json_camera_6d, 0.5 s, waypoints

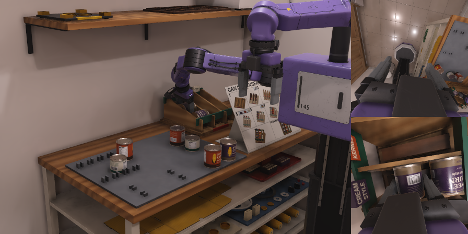R 52 -42 2118, 13 75 65, 69 39 -60, 67. L 229 -59 1171, -1 95 31, -70 -23 67, 94. Base. Camera 1599, 1 -95 -31
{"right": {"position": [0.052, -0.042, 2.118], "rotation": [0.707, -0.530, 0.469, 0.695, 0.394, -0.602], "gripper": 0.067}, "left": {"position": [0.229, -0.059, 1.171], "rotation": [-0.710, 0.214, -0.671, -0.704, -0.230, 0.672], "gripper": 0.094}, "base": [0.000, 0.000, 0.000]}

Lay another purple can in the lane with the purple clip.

{"right": {"position": [0.052, -0.033, 2.120], "rotation": [0.707, -0.530, 0.469, 0.695, 0.396, -0.600], "gripper": 0.082}, "left": {"position": [0.230, -0.058, 1.170], "rotation": [-0.710, 0.215, -0.670, -0.704, -0.231, 0.672], "gripper": 0.094}, "base": [0.000, 0.000, 0.001]}
